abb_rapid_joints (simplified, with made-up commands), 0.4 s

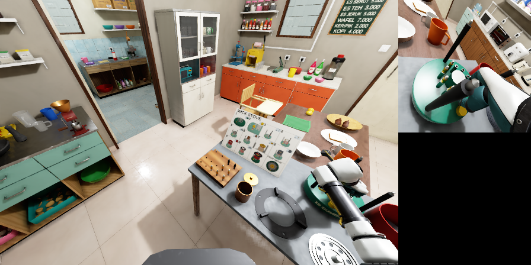R joints 8 48 79 7 -85 84, 378 -660 124, 1 -6 -100, 0 -100 6, 9, tips 16 30 124, 15 64 125, 7 43 71, -10 40 63, -21 39 58. Torso joints 413. Base. Head -1 39. Camera 80 -8 727, 77 -1 -64, -2 -100 0
MoveAbsJ [8.0,48.4,79.3,7.5,-84.7,83.8], v10, fine, tool0;
g_MoveTo 8.6;
Set_thumb [15.6,29.9,123.8];
Set_index [15.4,64.2,125.2];
Set_middle [6.6,42.9,70.6];
Set_ring [-9.8,39.7,63.1];
Set_little [-21.1,39.1,57.6];
Set_torso [413.3];
Set_base [0.0,0.0,0.0];
Set_head [-0.9,39.0];

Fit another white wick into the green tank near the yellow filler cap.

MoveAbsJ [0.2,56.9,92.3,16.1,-91.6,90.9], v150, fine, tool0;
g_MoveTo 8.9;
Set_thumb [15.1,28.8,123.8];
Set_index [14.8,64.1,125.2];
Set_middle [6.6,42.6,73.1];
Set_ring [-9.8,39.5,65.5];
Set_little [-21.2,39.1,60.0];
